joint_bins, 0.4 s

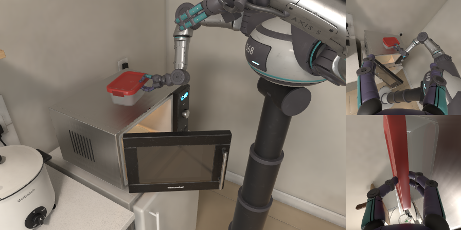R joints 94 47 21 104 -4 79 155, 379 -367 1209, 80 -51 -31, -26 18 -95, 13, tips 0 -12 95, 8 11 96, -8 12 96. L joints 122 62 88 101 -24 -60 71, 315 105 1577, 9 -92 -37, -88 -25 42, 83, tips 0 50 96, 8 -49 97, -8 -49 97. Torso joints 699. Camera 495 598 1671, -21 -82 -54, -97 24 1

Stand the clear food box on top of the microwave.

128 128 128 127 128 128 128 81 128 117 130 128 140 129 128 140 128 128 128 128 128 128 128 128 255 128 128 128 128 128 128 128 128 128 128
